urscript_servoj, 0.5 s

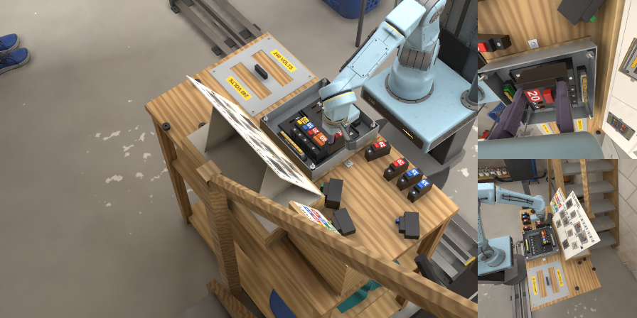R joints -32 22 -25 98 -10 73 74, 529 115 158, 1 1 -100, 100 1 1, 43. Torso joints 452. Base. Camera 1255 812 1613, -27 -47 -84, -81 59 -6
servoj([-0.5609, 0.3814, -0.4296, 1.7091, -0.1707, 1.2685, 1.2856])
rq_move(102)
set_torso([0.452])
set_base([0.000, 0.000, 0.0000])

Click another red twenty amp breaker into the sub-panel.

servoj([-0.3033, 0.3696, -0.4735, 1.6898, -0.1802, 1.3174, 0.9707])
rq_move(137)
